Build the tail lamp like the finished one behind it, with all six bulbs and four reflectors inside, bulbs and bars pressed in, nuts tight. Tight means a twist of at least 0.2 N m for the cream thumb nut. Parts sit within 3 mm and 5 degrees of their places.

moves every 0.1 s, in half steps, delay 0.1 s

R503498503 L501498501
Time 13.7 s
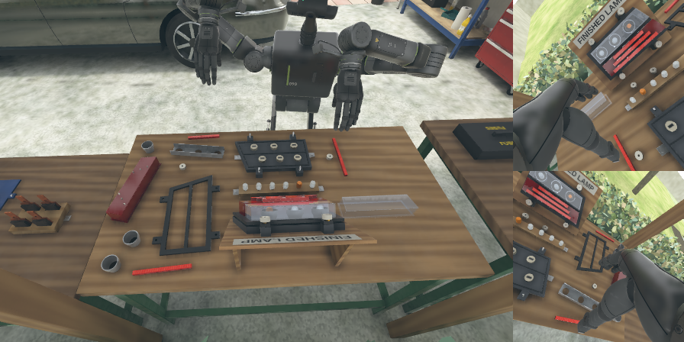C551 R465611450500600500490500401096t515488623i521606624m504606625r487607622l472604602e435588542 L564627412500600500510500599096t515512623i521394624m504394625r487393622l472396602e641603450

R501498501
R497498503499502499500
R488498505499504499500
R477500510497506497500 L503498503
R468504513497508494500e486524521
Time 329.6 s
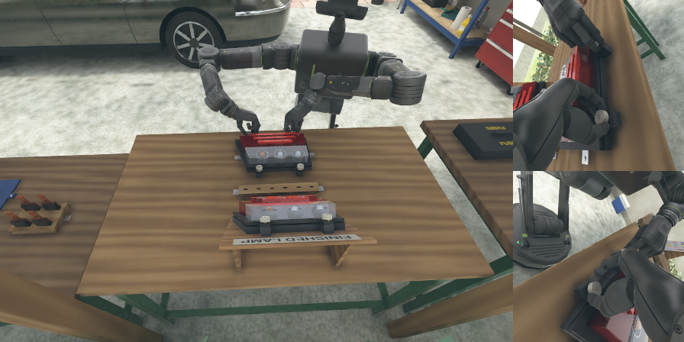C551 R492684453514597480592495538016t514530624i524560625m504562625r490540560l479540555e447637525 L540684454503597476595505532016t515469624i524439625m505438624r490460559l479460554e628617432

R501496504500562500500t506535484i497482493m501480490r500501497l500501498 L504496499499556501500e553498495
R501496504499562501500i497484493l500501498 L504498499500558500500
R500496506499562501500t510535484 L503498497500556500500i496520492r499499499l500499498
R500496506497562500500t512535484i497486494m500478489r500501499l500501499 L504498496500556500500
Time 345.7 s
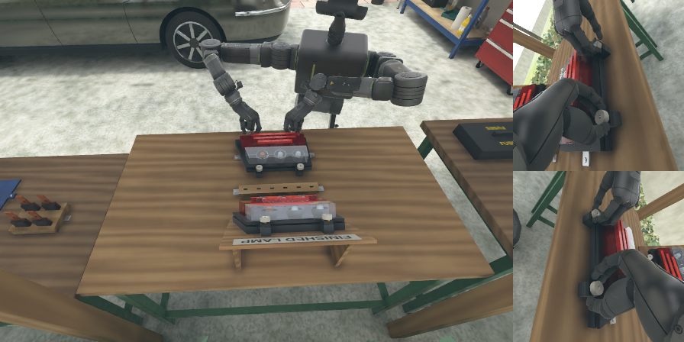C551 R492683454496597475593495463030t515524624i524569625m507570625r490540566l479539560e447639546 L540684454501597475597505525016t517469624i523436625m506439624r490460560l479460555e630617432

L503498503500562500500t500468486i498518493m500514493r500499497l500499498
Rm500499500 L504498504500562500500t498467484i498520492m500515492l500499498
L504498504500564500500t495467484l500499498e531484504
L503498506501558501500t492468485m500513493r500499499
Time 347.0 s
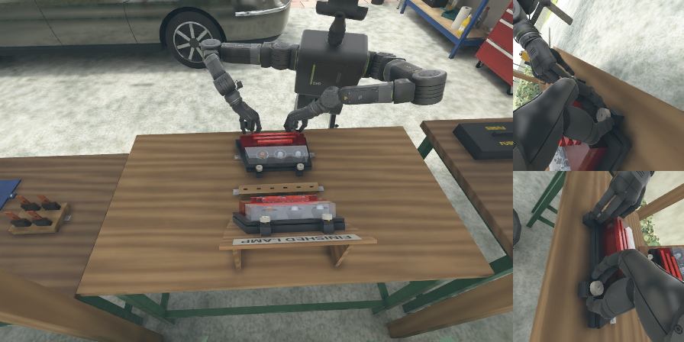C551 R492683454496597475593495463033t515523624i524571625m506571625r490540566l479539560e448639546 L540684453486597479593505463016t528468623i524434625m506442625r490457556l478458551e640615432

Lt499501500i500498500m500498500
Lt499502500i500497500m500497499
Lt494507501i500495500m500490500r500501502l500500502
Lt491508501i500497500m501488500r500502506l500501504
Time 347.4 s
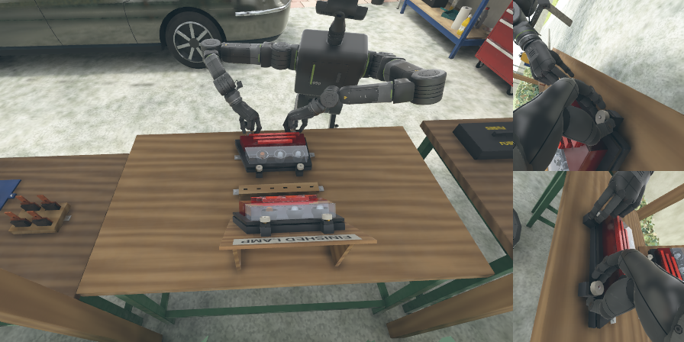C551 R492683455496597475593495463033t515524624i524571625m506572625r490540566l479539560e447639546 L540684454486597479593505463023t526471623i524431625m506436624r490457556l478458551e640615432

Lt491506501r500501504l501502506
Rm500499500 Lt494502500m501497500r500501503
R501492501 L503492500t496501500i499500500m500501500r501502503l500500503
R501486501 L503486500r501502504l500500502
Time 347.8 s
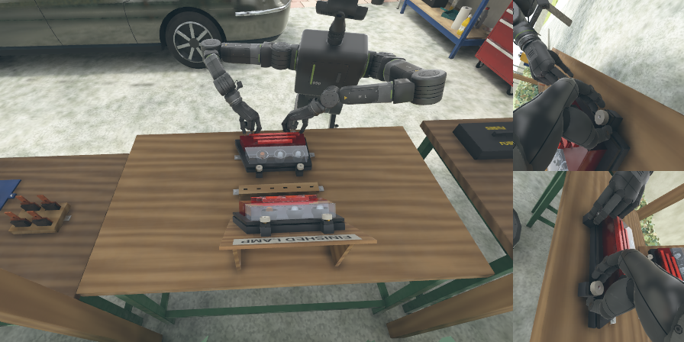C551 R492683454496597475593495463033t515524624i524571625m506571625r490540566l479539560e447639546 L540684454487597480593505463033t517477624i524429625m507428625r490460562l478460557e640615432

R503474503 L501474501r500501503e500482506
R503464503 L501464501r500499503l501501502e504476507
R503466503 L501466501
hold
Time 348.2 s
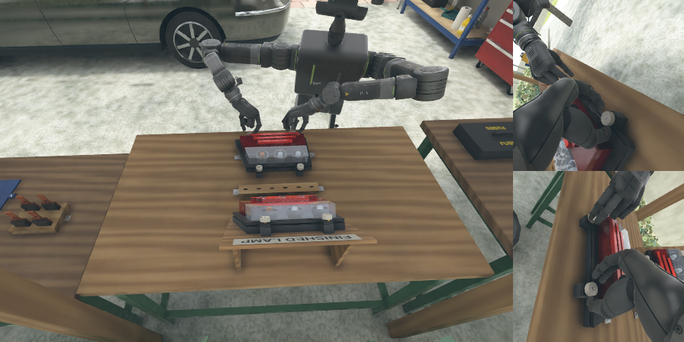C551 R492678455496597475593495463032t515524624i524571625m506571625r490540566l479539560e447638546 L540678454486597479593505463033t515477624i523429625m506429625r490460566l479461559e641612434

R503494500
hold
hold
R504476499501498501500t501501500 L501476499501498501500t500498500i500502500m500502500
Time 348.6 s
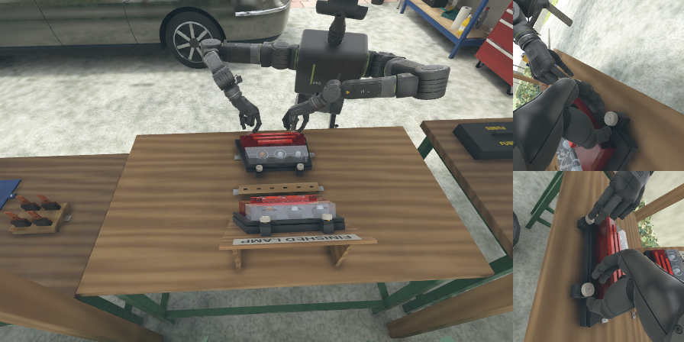C551 R492677454496597475593495463032t515524624i524571625m506571625r490540566l479539560e447638545 L540678454487597480593505463033t515477624i523429625m506429625r490460566l479461560e641612434

R505452493503494500500t501506499i499497499m500497499l500500499 L502454493503496500500t500492499i500504499m500504499r500500499l500500499
R508430473506490497500t500501500i500498500m500498500l500501500 L503432476504490499500t499499500i500501500m500501500r499500500l501500500
R511422450509486498500m500499500 L505424455507486496500t500491498i500505499m500504499r500500499l500500499
R517426420511482498500e507462377 L505424425513480496500t500503501i500499501m500499501r500500501l500500501e517494506
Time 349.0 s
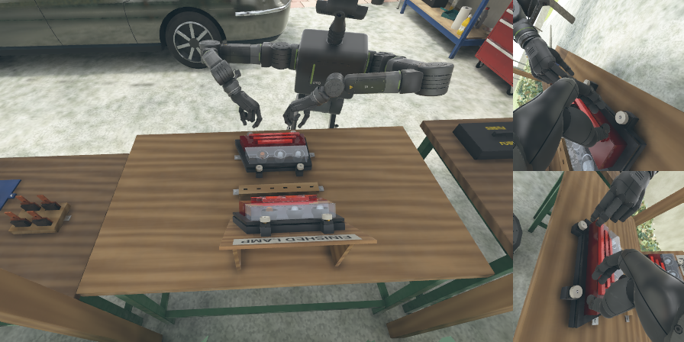C551 R493665449498598478595495469028t515526624i524569625m506569625r490540566l479539560e447635535 L540666450489598482595505468026t515473623i523432625m506432625r490460566l479461559e644609435

R522440396514478498500e521456357 L506440400516476496500t500503501e511506501
R526462379514476498500l500499500e537460345 L507464383516474496500e502516496
R529486374514474498500e554474340 L506486376514474498500e492526488
R527512375514476498500e568488346 L506512379514474498500e489536488
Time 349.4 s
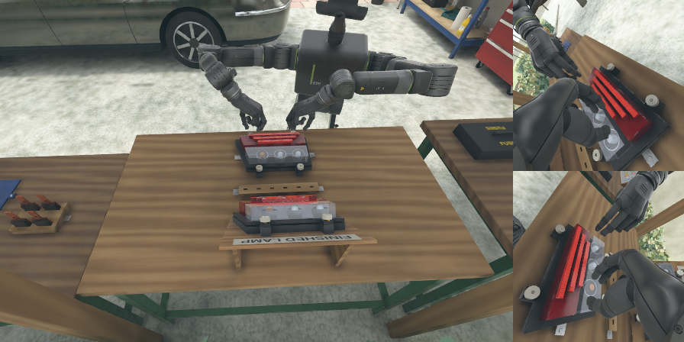C551 R497658427503599489599495484029t515525624i524569625m506569625r490540566l479539560e453628505 L541658428493599491599505485030t515475624i523431626m506431625r490460566l479461560e645612434

R525534382514476501500e582502355 L507536386513476499500e481544485
R520558400511480501500e584516375 L506560405511478501500e481550482
R518576422508484500500e577528400 L505574428508482500500e484552485
R509576454506490500500 L505574458506488500500e486546488
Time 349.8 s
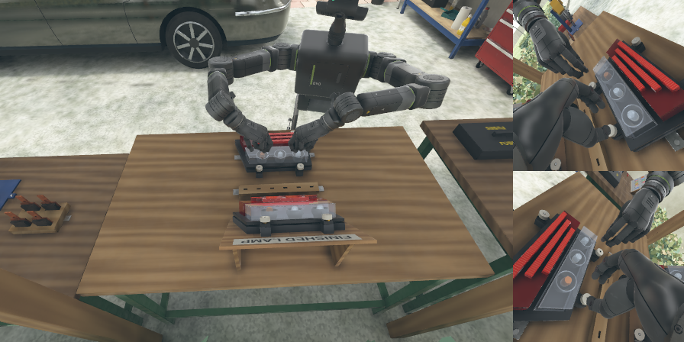C551 R501668407505600498600495498029t515525624i524569625m506569625r490540566l479539560e469630480 L542669408495600499600505501030t515476624i523431626m506431625r490460566l479461560e642621431

R505564479 L504562480
R502536496 L502534496
R501512501499500501500
hold
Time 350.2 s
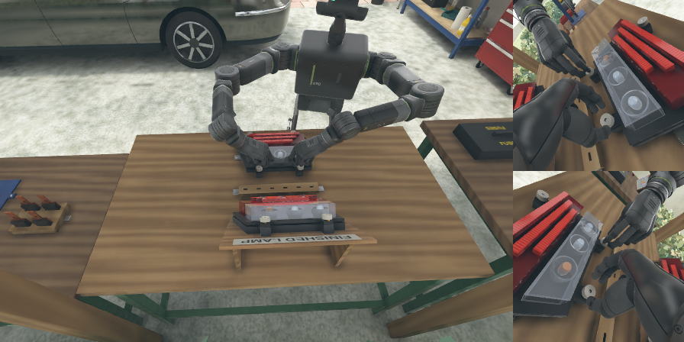C551 R502677404505600500600495501029t515525624i524569625m506569625r490540566l479539560e472634477 L542678405495600500600505503030t515476624i523431626m506431625r490460566l479461560e642626430

R501498501
hold
R512502492 L513502491500498500500
R528508474 L530506473
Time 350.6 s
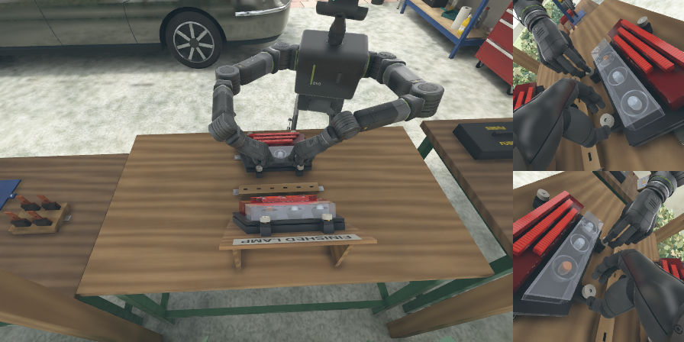C551 R502677403505600500600495501029t515525624i524569625m506569625r490540566l479539560e472634476 L542678405495600500600505504030t515476624i523431626m506431625r490460566l479461560e642626430

R534516469 L536512468
R524522481501500501500 L525520480
R507520496 L509520495
R500516503 L504524502
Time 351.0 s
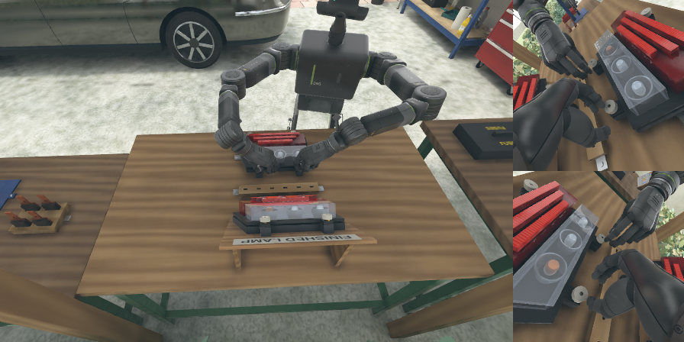C551 R506681399504600500600496501029t514525624i524569625m506569625r490540566l479539560e477636471 L546679401493600500600507504030t515476624i524430626m506431625r490460566l479461560e645629430

R499510511 L504526510i500501500
R503506527t501499500 L507526529e507494502
R505500544 L508526547
R504498558t506500500 L507524564
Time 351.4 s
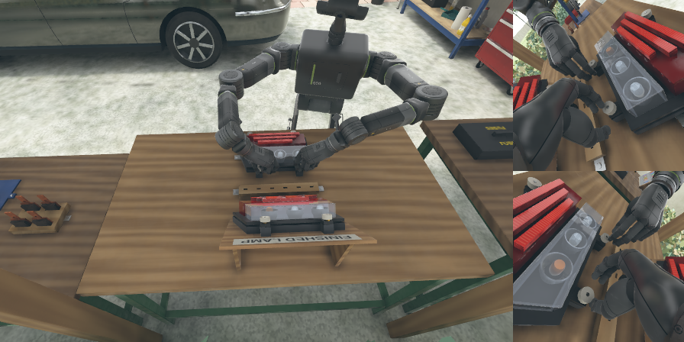C551 R507683402504600500600496501033t505521624i524569625m506569625r490540566l479539560e473637475 L546680403492600500600509505031t515476624i523430625m506431625r490460566l479461560e647627430

R483498553t513503501e457498542 L488524555
R453498532t517511500e478498523 L451524539
R442496496t510511499e504500496 L440524506i502495502m501507499
R457498471t500503500i500499500e530502470 L457506471
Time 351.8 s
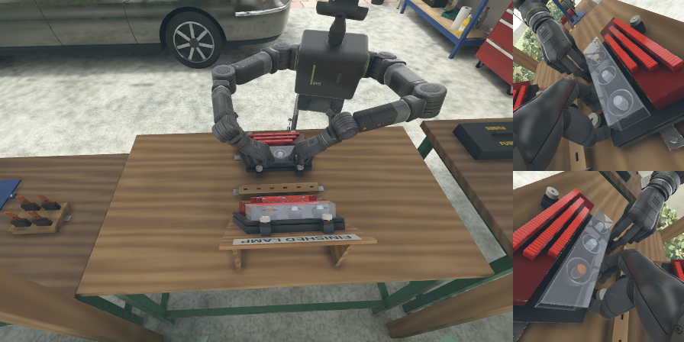C551 R499683408505600500600495501031t519525624i524570625m506571626r490540566l479539560e468637480 L539683409494600500600506504030t515476624i524432626m506430625r490460566l479461560e640627430

R484498455t496500500i500499500e550500451 L487498455i500499500m500501500
R493500444m499492499 L501498445m500499500
R514502453m498488497 L521500451t491494499
R548502475i497491499m499491498 L551500475t490488498
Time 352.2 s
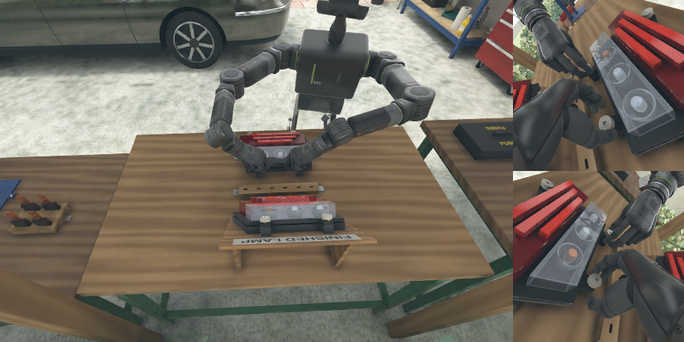C551 R499683400505600500600495501033t515525624i525576626m506570625r490540566l479539560e478637471 L539683401495600500600505505034t517480625i524431626m506431625r490460566l479461560e636631430

R559500508i498491498m500498499 L560498513e562490503
R545492538i500497499m501502500 L542492537t500499500
R517492552i501500500m501503501 L516492553
R506496560m500502501e454498545 L505496565i501509498
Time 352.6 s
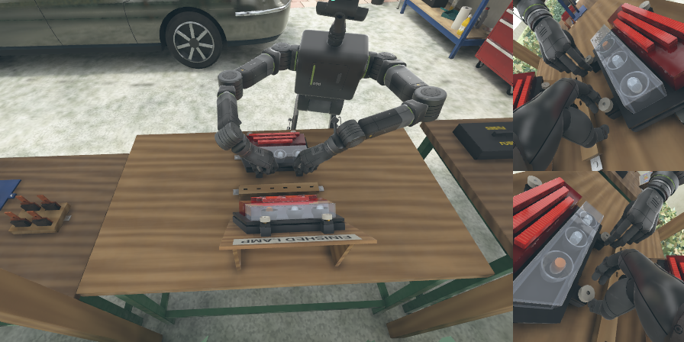C551 R506683402504600500600496501034t507519624i524568625m507569625r490540566l479539560e472637476 L546683404494600500600506505035t514475624i523420627m506430625r490460566l479461560e646628430

R488496552t510506501i500502501e464498538 L488496552t501501500i500514498
R456496529t512511500e484500518 L455498530i499512498m501509498
R444496495 L442500493i500502500m501510498
R456502470501500499500t500501500 L456502470
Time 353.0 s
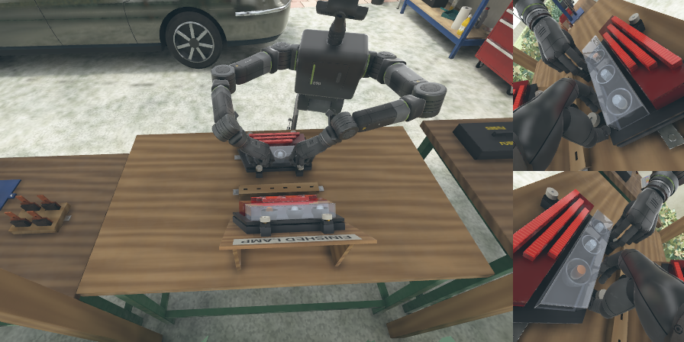C551 R500683408504600500600496501030t517526624i523571626m506570626r490540566l479539560e468637481 L540683409495600500600505504028t515475624i523435624m506431625r490460566l479461560e641627430

R482502454t498499500i500498499 L482502454i501496501m501500500
R491502443m499493498 L498500445m500499500
R514502453m499489498 L521500451t492494499
R546502477i498491499m500492498 L551502475t490488499i500499500e544500501
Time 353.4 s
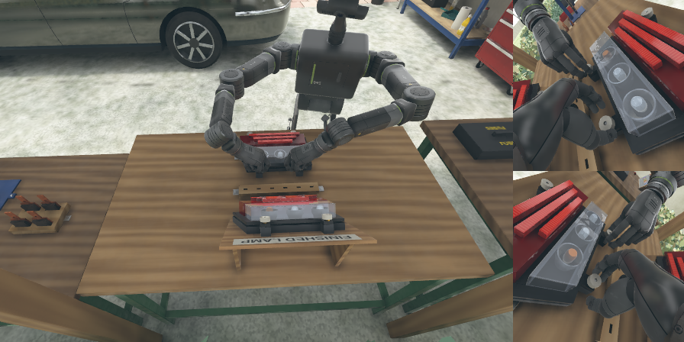C551 R499683399505600500600495501033t516525624i525575626m506570625r490540566l479539560e478637471 L539683401495600500600505504034t517480625i524431625m507431625r490460566l479461560e637631429

R559500508i499491499m500499500 L560498510m500499500
R544494536i500498500e465494529 L542492537t500499500
R517492552i500501500m500502500 L517494555
R507496561 L505498565i501509498
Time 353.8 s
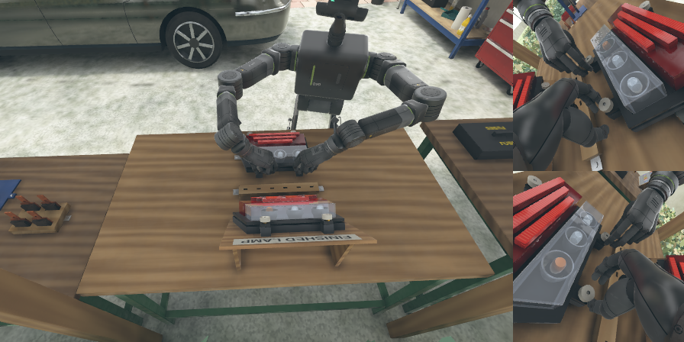C551 R506683402504600500600496501034t507519624i524568625m506568625r490540566l479539560e472636476 L546683404494600499600506505035t514474624i524420626m506429625r490460566l479461560e646628430

R488496552t509506500m500501500 L488498552t501501500i500514498
R458496528t511511499 L455500528i499511498m501510498
R442498493t507508499 L444500492i499502500m500510498
R456502470t501501500 L456502470i500497501
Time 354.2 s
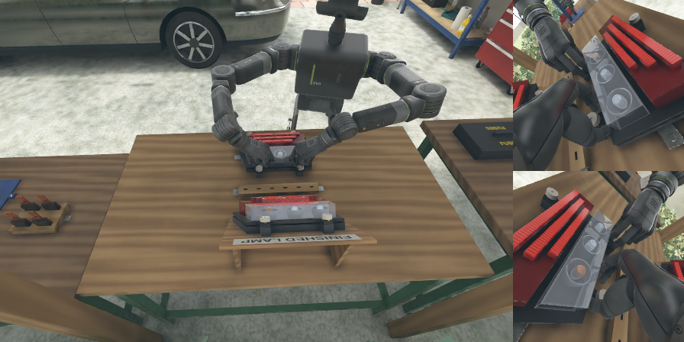C551 R500683408505600500600495501029t517526624i523571625m506570625r490540566l479539560e467637481 L540683409495600500600505504027t515475624i523435624m506431625r490460566l479461560e641628430

R482500454t498499500i501498500 L482500454m500500501e466514498
R491502443i500499500m499492499 L497500446i500498501m500498501
R492502450t498499500m499488498 L501500448t492494499
R493504471i497491499m499491498 Lt490489499
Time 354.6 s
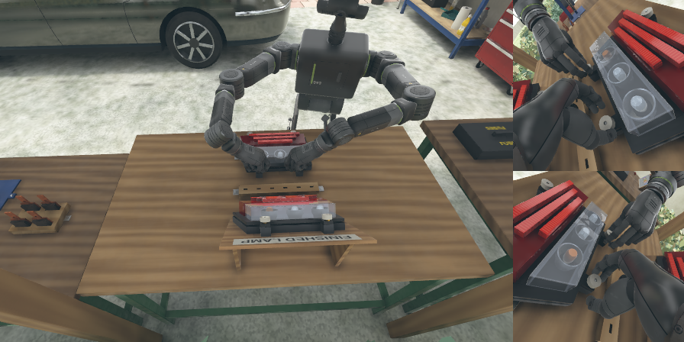C551 R498683399506600500600494501034t516525624i525578626m506569625r490540566l479539560e479638471 L538683400495600500600505505035t517481625i523431626m506431626r490460566l479461560e635630430

Ri498489499m500499500 Lt495492499
Ri499490498m500502500 Lt500498500
R498494507i499491498 Lt502501501
Ri500491498
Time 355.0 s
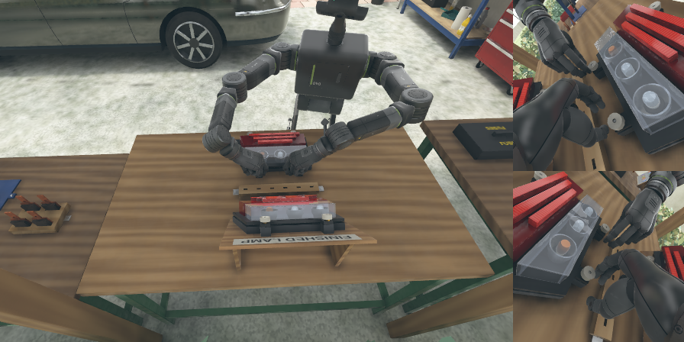C551 R497683398505600500600495500031t515524624i523571626m506569625r490540566l479539560e479637470 L537683399495600500600505504029t514474624i523431626m506431626r490460566l479461560e635630429

Lt501501500
Ri500492498
Ri500493499 L501498501
Ri501494499
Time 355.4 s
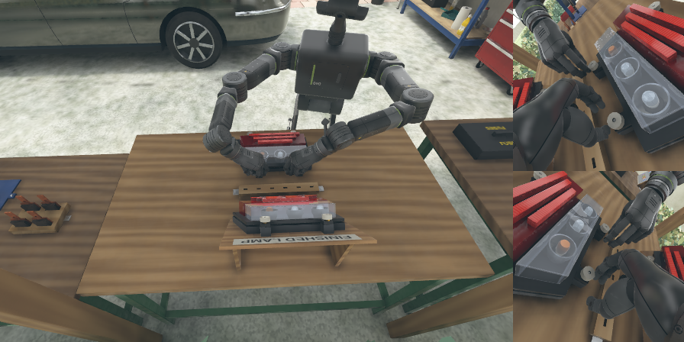C551 R497683398505600500600495500029t515524624i523568625m506569625r490540566l479539560e479637470 L537683399495600500600505504029t515475624i523431626m506431626r490460566l479461560e635630429

hold
hold
Ri501496499 L536498507
L567498514
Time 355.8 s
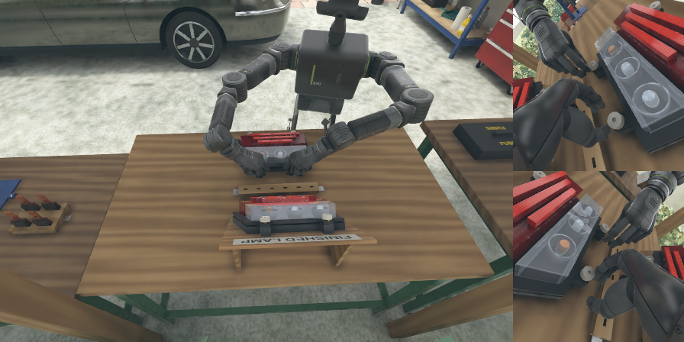C551 R497683397505600500600495500029t515525624i523568625m506569625r490540566l479539560e479637470 L539684400495600500600505504030t515475624i523431626m506431626r490460566l479461560e637630429

Ri501496499 L562496527
Ri501496499 L528498542
L507500558e517482504
Ri501497499 L498500564i501515498
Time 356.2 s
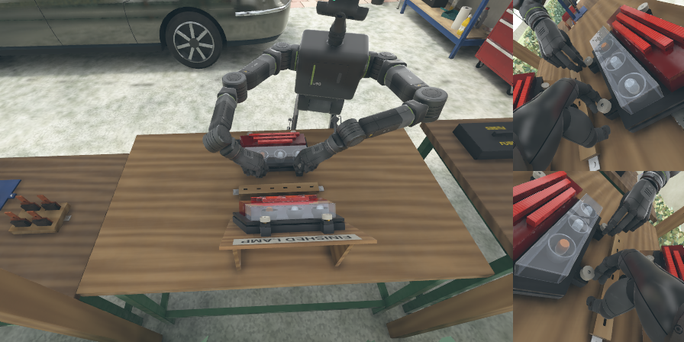C551 R497683397505600500600495500029t515525624i524568625m506569625r490540566l479539560e479637470 L546683405494600499600506505038t515475624i524419627m505426627r490460566l479461560e647628430

L470500544i500517497
L444500513i500508498m501513497
L444500483i500499500m500510497
Ri501499500 L471500465t503499500i500496501m500502499
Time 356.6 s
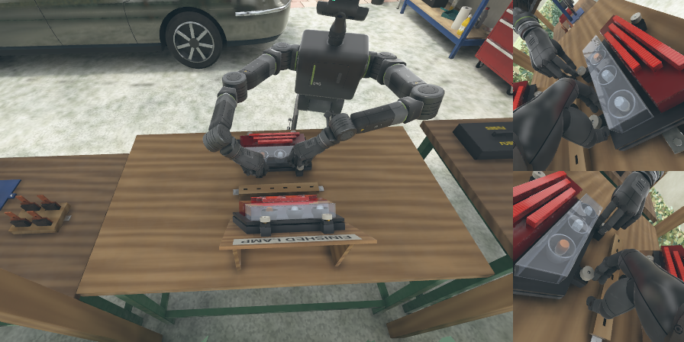C551 R497683397505600500600495500028t515525624i524567625m506569625r490540566l479539560e479637470 L539684408495600500600505504030t515478625i524435624m506432625r490460566l479461560e639628430

L494498452t501497500m500499500
Ri501500500 L505498449t495493499e482516498
L533498465t492489499e518506499
L561498496t493488498
